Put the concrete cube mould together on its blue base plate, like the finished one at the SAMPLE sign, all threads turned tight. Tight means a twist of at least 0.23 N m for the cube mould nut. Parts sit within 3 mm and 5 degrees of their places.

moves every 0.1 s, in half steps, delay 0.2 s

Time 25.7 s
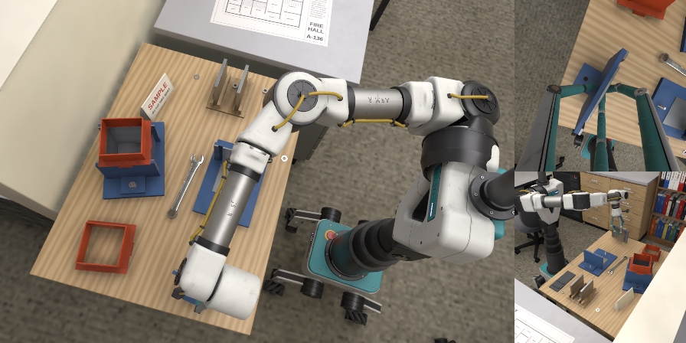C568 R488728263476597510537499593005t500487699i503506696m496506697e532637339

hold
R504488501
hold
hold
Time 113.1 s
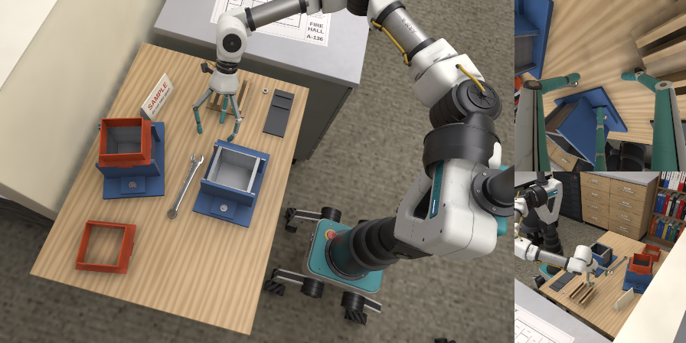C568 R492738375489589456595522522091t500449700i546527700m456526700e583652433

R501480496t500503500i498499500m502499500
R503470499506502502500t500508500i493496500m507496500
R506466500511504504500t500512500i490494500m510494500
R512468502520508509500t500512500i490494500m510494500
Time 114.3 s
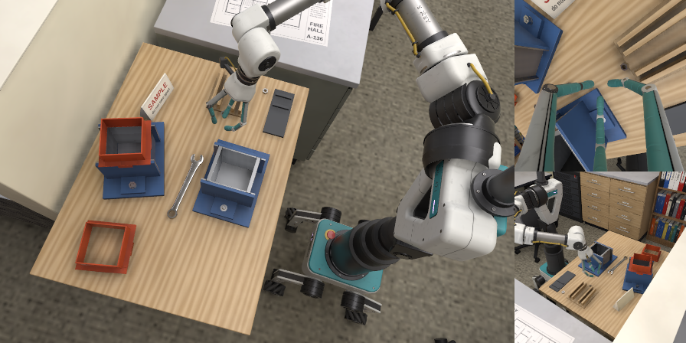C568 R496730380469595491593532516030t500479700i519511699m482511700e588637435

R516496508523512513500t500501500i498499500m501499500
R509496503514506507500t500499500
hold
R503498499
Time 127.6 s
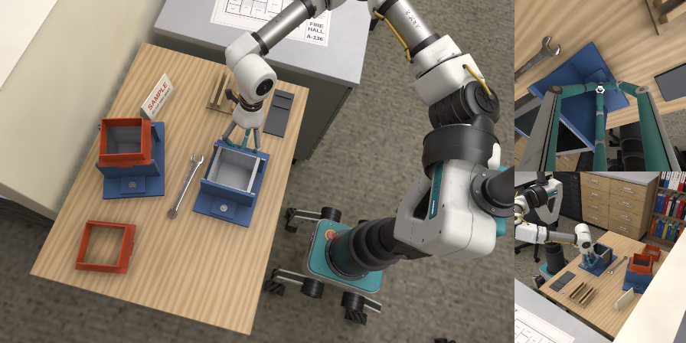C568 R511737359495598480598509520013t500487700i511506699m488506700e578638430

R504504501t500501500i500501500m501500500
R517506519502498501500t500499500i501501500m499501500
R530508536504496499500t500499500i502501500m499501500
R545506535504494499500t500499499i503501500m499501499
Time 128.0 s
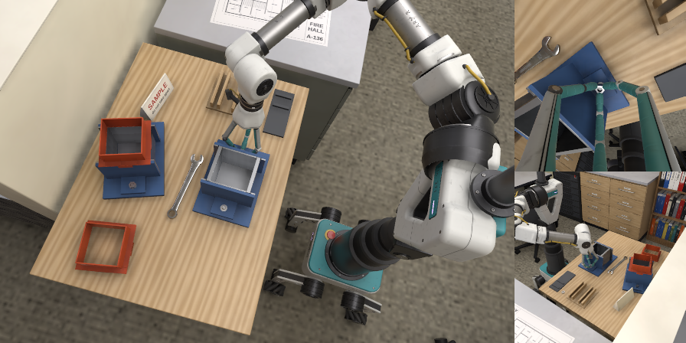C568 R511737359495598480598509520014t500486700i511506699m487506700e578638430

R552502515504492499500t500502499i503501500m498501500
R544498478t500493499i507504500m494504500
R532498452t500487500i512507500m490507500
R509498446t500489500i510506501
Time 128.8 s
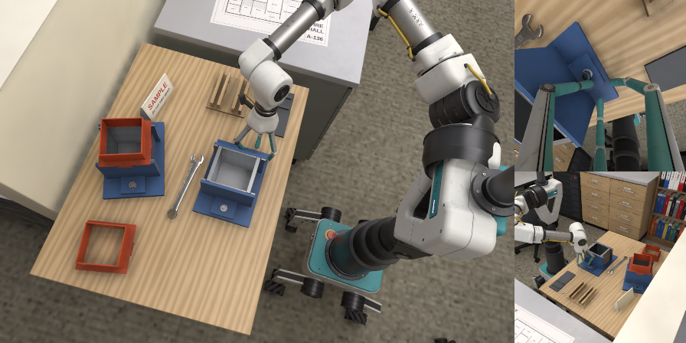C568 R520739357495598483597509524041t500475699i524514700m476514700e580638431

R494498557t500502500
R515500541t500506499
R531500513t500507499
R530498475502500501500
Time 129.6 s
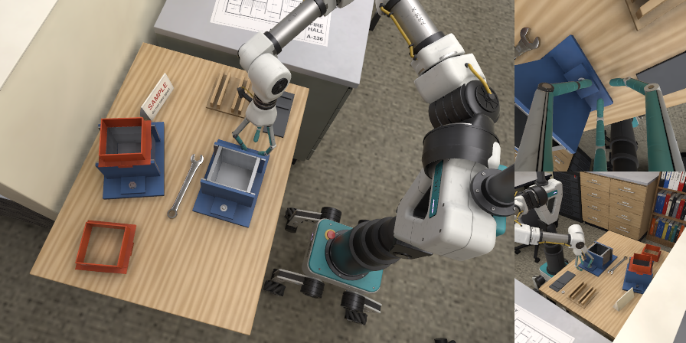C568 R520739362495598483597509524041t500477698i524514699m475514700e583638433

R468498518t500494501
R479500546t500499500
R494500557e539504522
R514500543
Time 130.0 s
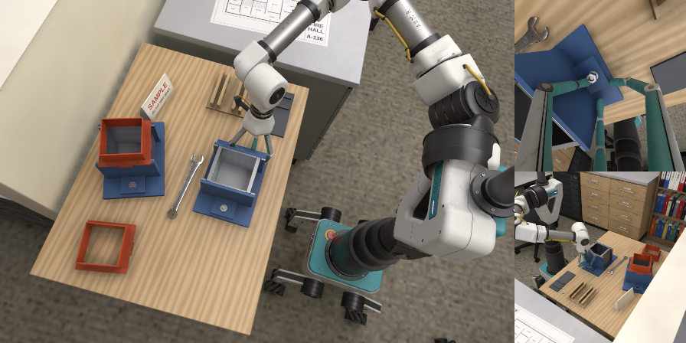C568 R517739357496598483596509525046t500469700i524514699m475514700e579638431

R529498513t500506499
R532498475
R522498451t500501500
R505498444
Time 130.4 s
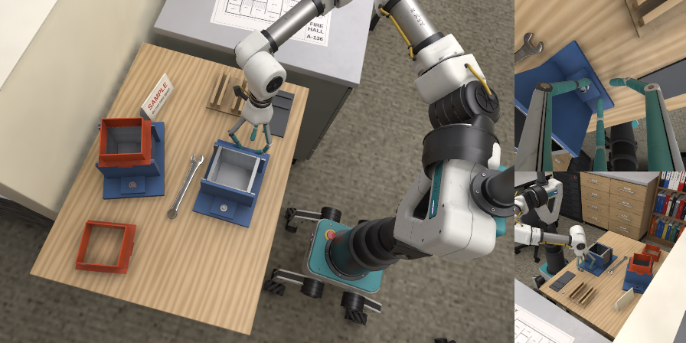C568 R518739364495598483597509525044t500471699i524514699m475514700e584638433

R490496445t500495501
R472498484t500493502
R468498518t500493502
R479500546t500499500
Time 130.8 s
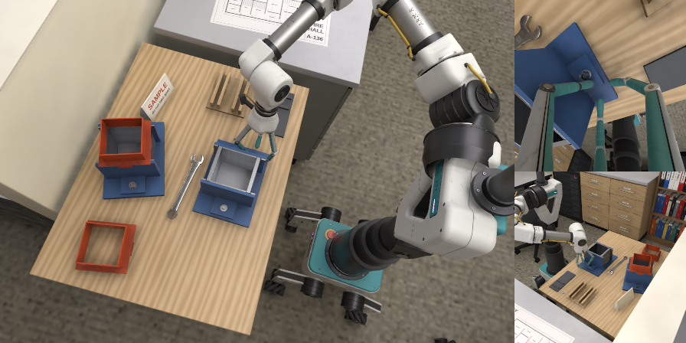C568 R521739357495598483597509524041t500476698i524514699m475514700e580637431

R494498557
R515500541
R529498513t500506499
R532498475t500504500e504496501
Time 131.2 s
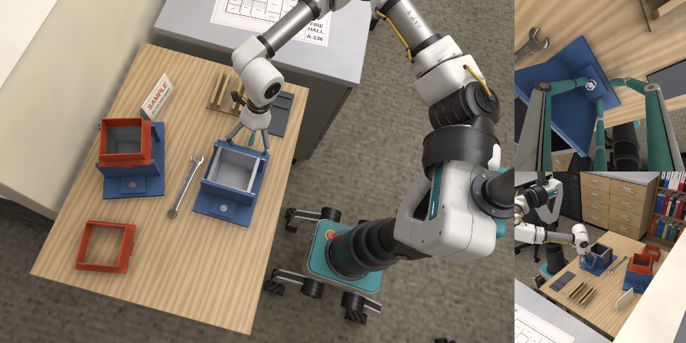C568 R516739362495598483596509525047t500466700i524514699m475514700e581639432

R522498451t500502500e483488489
R505498444t500499500
R489498447
R470498483t500493501
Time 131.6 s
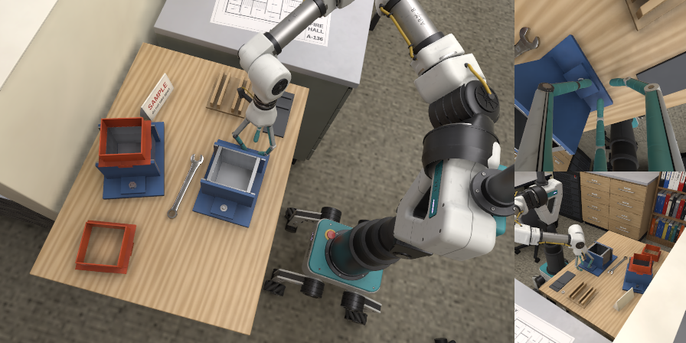C568 R520739362495598483597509524041t500477699i524514699m475514700e583638433

R461500514t500493501
R472500524t500498500
hold
Rt500502500
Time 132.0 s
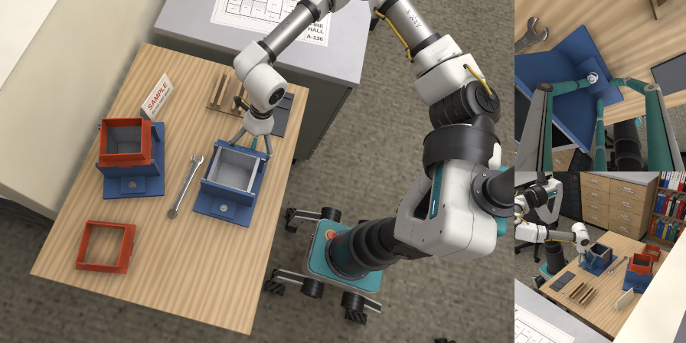C568 R517739357496598483596509525044t500472699i524514699m475514700e578637430

Rt500503500
Rt500504500
hold
Rt500505500
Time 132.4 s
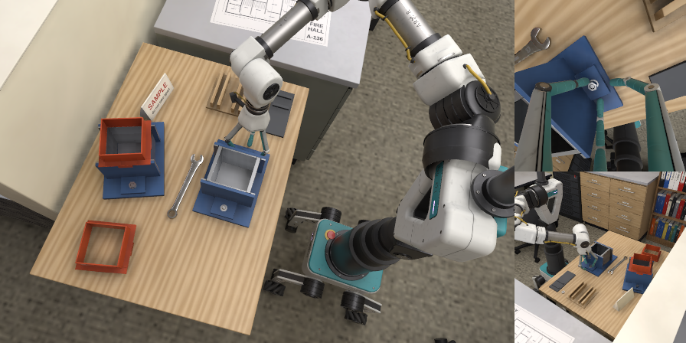C568 R515739359495598483596509525046t500469700i524514699m475514700e579638430

hold
Rt500506499
hold
Rt500506499
Rt500506499
Rt500507499
hold
R505498504
R510498520
R516498538t500507498
R529498532501502498500t500508498
R537498509t500507498
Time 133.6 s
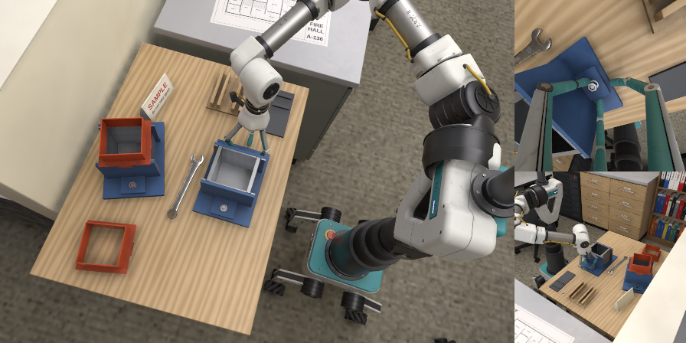C568 R515739360495598483596509525045t500470700i524514699m475514700e579638431

R535496474t500499500
R524498451t500495501
R505498444e463492478
R485498454t500495501
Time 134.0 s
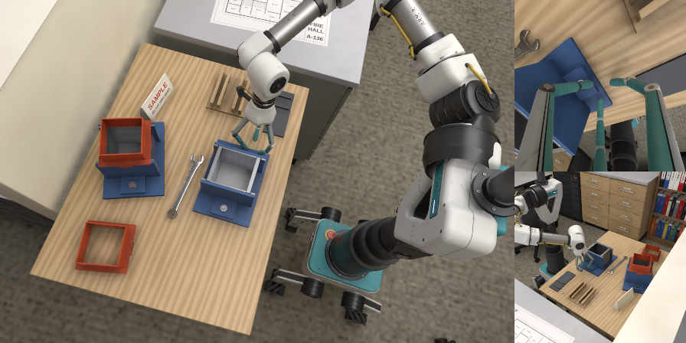C568 R520739364495598483597509524040t500477698i524514699m475514700e584639434

R469496485t500494501
R467498520t500495501
R481498546
R494500557
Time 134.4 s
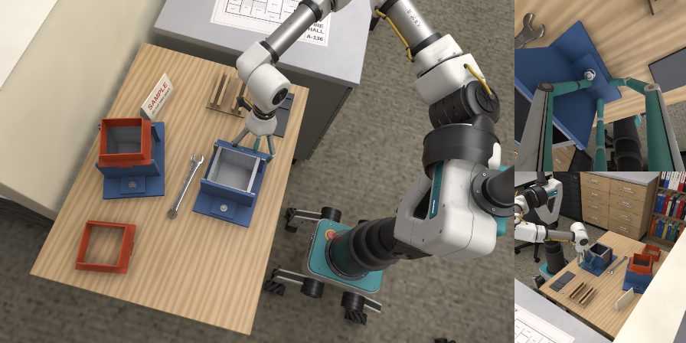C568 R519739356496599483597508524043t500472699i524514699m475514700e578637430

R516500544t500504499
R531500513t500506499
R532498475t500504500
R522498451t500502500
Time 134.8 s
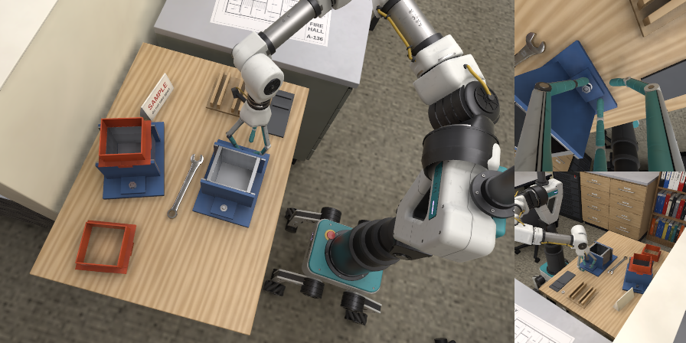C568 R517739364496598483597508524046t500469700i524514699m475514700e583638433

R505498444
R489498447t500496501
R473498482t500494501
R468498518t500494501e498504499
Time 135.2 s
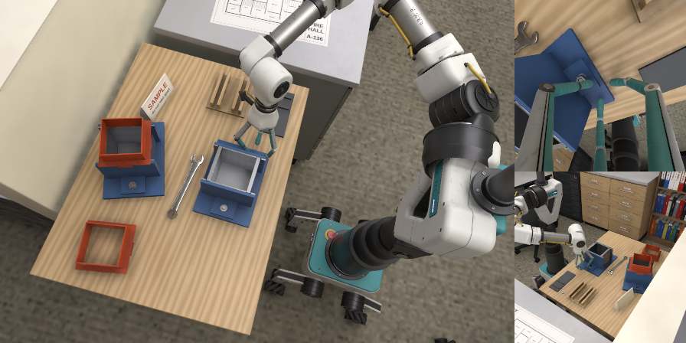C568 R521739358496598483597508523040t500478698i524514699m475514700e580638431

R479498546e521500512
R494498559e536500519
R513500547e536506519
R531498515t500505499
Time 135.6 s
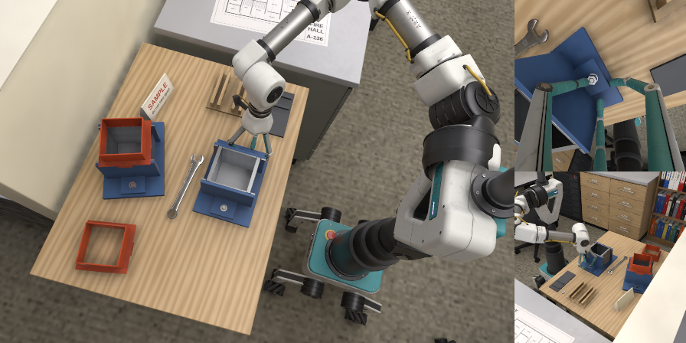C568 R517739358496598483597508525047t500467700i524514699m475514700e579638430

R532498475t500503499
R525498449t500503500
R506498443t500502500
R489496447
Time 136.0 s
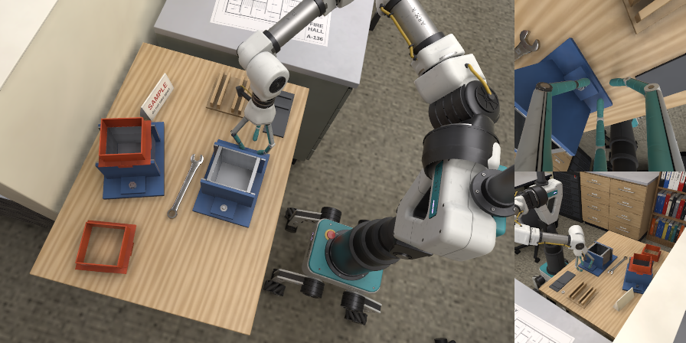C568 R520739364495598483597509524045t500470699i524514699m475514700e584638433

R472498484t500496501
R468500518t500497501
R479498546
R492498559
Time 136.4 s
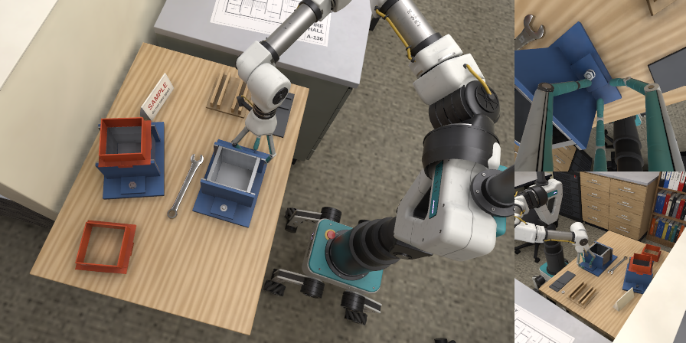C568 R519739356496599483597508524042t500475699i524514699m475514700e578638430

R511500551t500503499
R533500516t500506498e529498515
R534498476t500504499
R524498451
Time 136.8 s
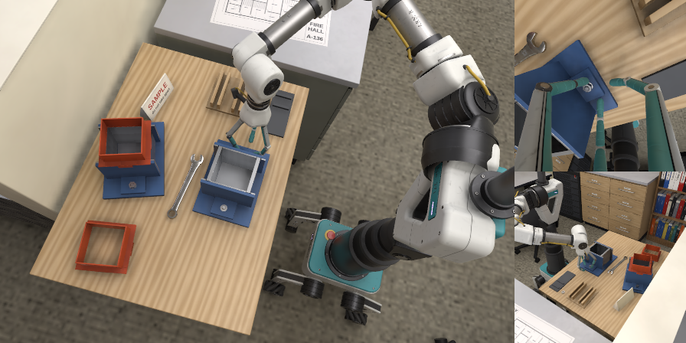C568 R517739364496598483597508524046t500469700i524514699m475514700e583639433

R505498444
R487498453t500497501
R469498485t500495501
R463500514
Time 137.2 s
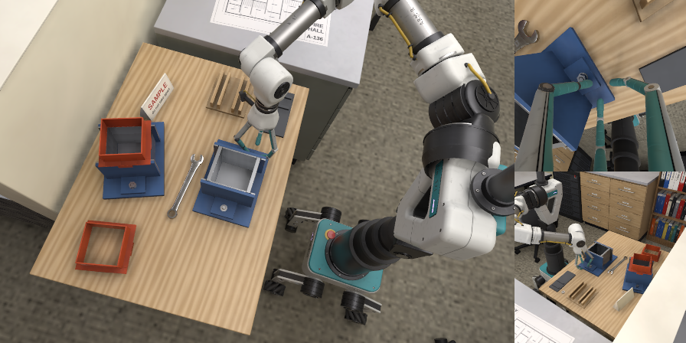C568 R521739359495598483597509524041t500476698i524514699m475514700e582638432

R472498524
hold
hold
hold
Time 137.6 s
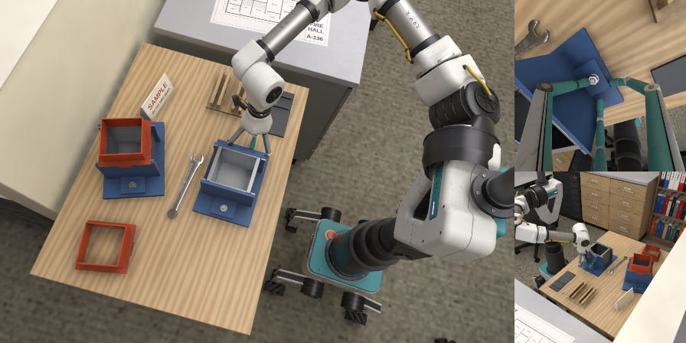C568 R516739358496598483597508525045t500470700i524514699m475514700e578638430

Rt500503500
Rt500504500
hold
Rt500505499
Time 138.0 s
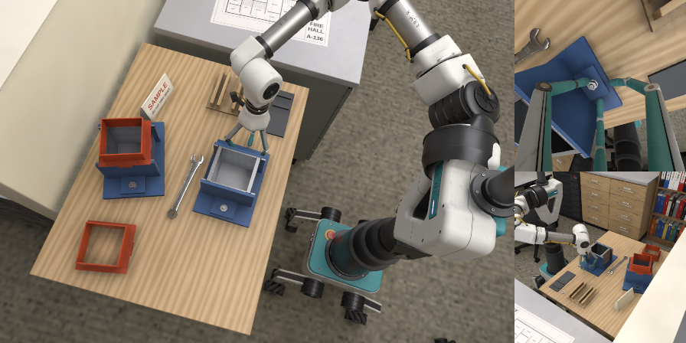C568 R515739360495598483597509524046t500469700i524514699m475514700e579639431

hold
Rt500506499
hold
Rt500506499
hold
Rt500507498
R504498501
R507498517
R513498534t500507499
R525498530
R536498511t500508499e529496515
R535496474502498501500t500499500
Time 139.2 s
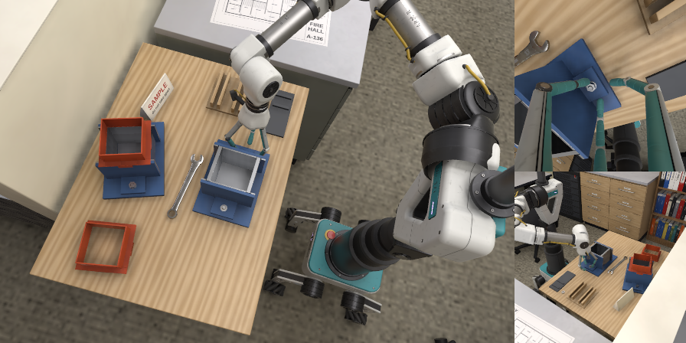C568 R515739362495598483597509524045t500470700i524514699m475514700e581639432

R525498449t500496501
R505498444t500495501
R484498456t500495501
R470498489t500494501
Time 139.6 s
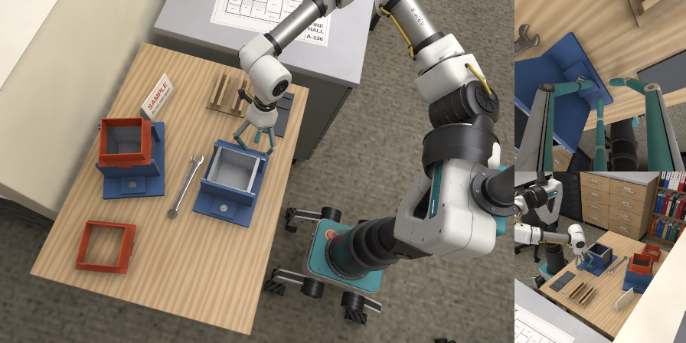C568 R521739361495599484597509524041t500476699i524514699m475514700e583638433

R468498518t500498500
R480498544
R492498559
R515500546t500504499
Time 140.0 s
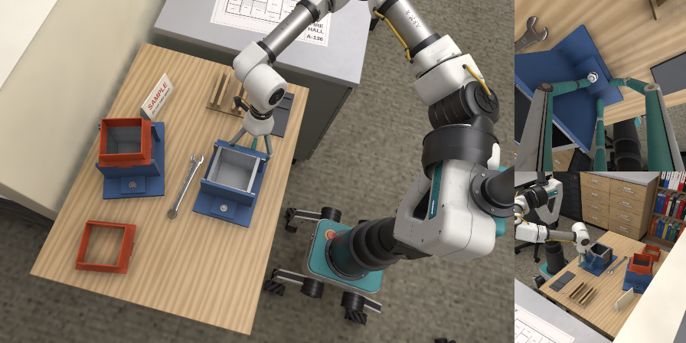C568 R518739357496599484596508525044t500472699i524514699m475514700e578638430

R533498514t500505499
R534498476t500504500
R525498449t500501500e483492489
R506498443e468490482
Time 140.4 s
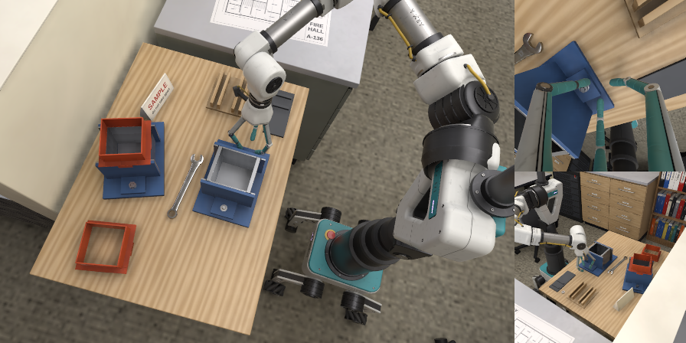C568 R518739365496599484597509525044t500471699i524514699m475515700e584639433

R485498452t500495501
R467498486t500494501
R461498514t500497501
R470498523t500500501
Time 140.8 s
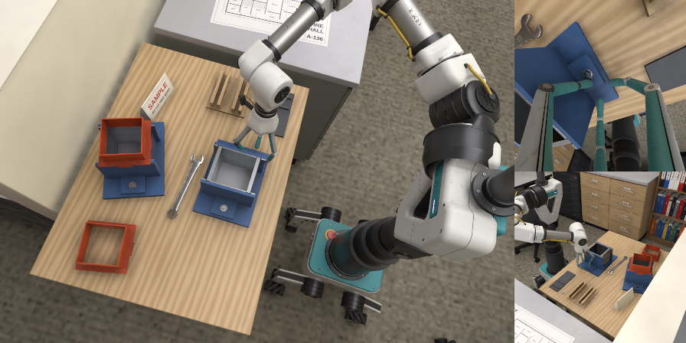C568 R520739357495599484597509525043t500474699i524514699m475514700e579637431

Rt500501500
Rt500503499
hold
Rt500503499
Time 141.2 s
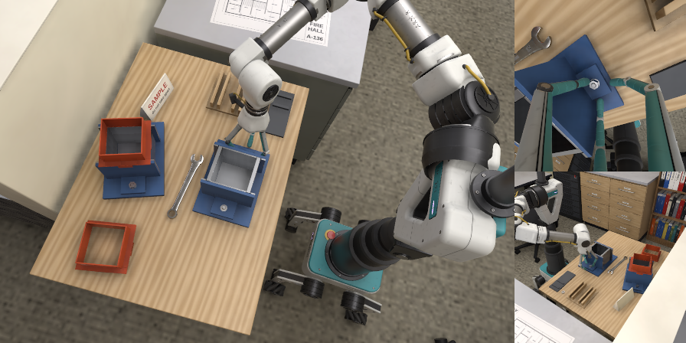C568 R515739359496599484597508525045t500470700i524514699m475514700e578638430

hold
hold
Rt500503499
hold
Rt500504500
Rt500504500
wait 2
R504478501503496503500t500504499
R506458506506492506500t500502499i498499500m502498500
R510448512512484515500t500501500i496498500m504497500
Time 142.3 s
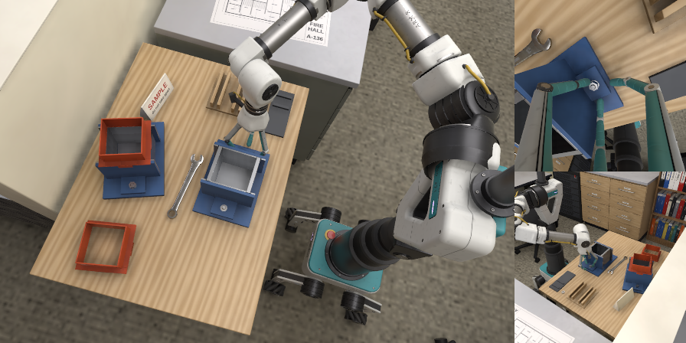C568 R515739359495599484597509525044t500471700i524514699m475515700e578638430

R515456518519474519500m504497500
R516470525523468523500i496498500m505498500
R517476530526464522500i496497500m505498500
R518482534525462520500t500502500i499499500m502499500e536476513
